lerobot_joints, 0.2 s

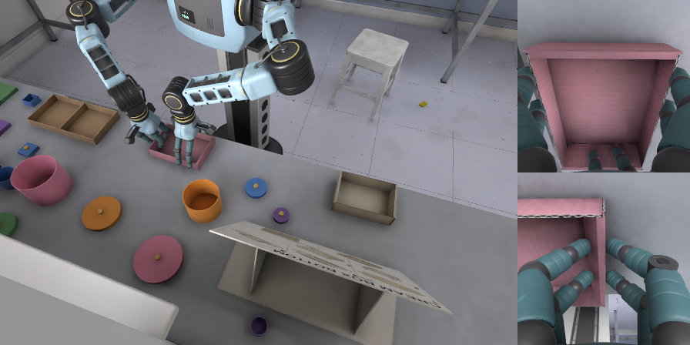R joints 82 4 -98 73 -87 86 -35, 433 33 26, -18 -4 -98, 23 -97 0, 12, tips 18 -19 131, 19 9 131, -19 9 131, -19 -19 131. L joints 98 47 -116 118 -95 69 84, 397 163 29, 0 0 -100, 97 23 0, 112, tips 18 67 130, 19 -69 129, -19 -69 129, -19 67 130. Torso joints 655. Base. Camera 790 680 781, -47 -32 -82, -56 83 -1
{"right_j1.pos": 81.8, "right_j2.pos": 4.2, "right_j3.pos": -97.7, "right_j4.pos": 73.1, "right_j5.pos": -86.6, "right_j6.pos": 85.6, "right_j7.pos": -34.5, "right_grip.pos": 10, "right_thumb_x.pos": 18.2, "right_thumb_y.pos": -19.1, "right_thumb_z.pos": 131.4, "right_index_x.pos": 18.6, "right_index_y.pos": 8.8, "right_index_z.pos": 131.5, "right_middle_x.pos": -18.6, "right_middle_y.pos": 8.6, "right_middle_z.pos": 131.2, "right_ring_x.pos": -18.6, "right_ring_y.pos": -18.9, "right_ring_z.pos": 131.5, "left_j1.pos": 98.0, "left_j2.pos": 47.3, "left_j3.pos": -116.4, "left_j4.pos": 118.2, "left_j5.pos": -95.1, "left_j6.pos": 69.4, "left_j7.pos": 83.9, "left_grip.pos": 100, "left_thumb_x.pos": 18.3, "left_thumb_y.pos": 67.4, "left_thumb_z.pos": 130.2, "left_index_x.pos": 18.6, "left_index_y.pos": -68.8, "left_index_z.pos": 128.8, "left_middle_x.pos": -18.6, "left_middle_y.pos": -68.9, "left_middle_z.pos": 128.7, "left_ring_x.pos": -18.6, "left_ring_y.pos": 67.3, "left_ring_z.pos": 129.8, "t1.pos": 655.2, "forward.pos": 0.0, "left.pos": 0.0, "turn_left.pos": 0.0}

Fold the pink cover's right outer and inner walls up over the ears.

{"right_j1.pos": 81.6, "right_j2.pos": 3.9, "right_j3.pos": -97.7, "right_j4.pos": 72.2, "right_j5.pos": -86.3, "right_j6.pos": 85.8, "right_j7.pos": -35.0, "right_grip.pos": 0, "right_thumb_x.pos": 18.2, "right_thumb_y.pos": -3.1, "right_thumb_z.pos": 124.4, "right_index_x.pos": 18.6, "right_index_y.pos": -13.2, "right_index_z.pos": 118.5, "right_middle_x.pos": -18.6, "right_middle_y.pos": -11.4, "right_middle_z.pos": 119.2, "right_ring_x.pos": -18.6, "right_ring_y.pos": 5.1, "right_ring_z.pos": 120.5, "left_j1.pos": 97.9, "left_j2.pos": 47.4, "left_j3.pos": -116.5, "left_j4.pos": 118.2, "left_j5.pos": -95.4, "left_j6.pos": 69.3, "left_j7.pos": 83.9, "left_grip.pos": 94, "left_thumb_x.pos": 18.2, "left_thumb_y.pos": 55.9, "left_thumb_z.pos": 134.0, "left_index_x.pos": 18.6, "left_index_y.pos": -50.9, "left_index_z.pos": 134.3, "left_middle_x.pos": -18.6, "left_middle_y.pos": -51.0, "left_middle_z.pos": 134.2, "left_ring_x.pos": -18.6, "left_ring_y.pos": 53.0, "left_ring_z.pos": 133.9, "t1.pos": 655.0, "forward.pos": 0.0, "left.pos": 0.0, "turn_left.pos": 0.0}
